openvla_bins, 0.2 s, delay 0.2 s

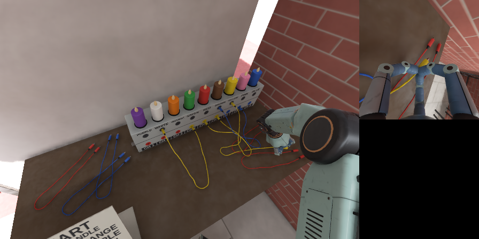R 518 142 741, 60 54 58, 32 51 -80, 1, tips 0 -9 133, 5 3 130, -8 6 133. Base. Head 30 51. Camera 714, 0 -63 -78

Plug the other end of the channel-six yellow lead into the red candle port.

128 128 128 128 128 128 0 128 129 127 127 127 127 130 127 127 128 128 128 128 128
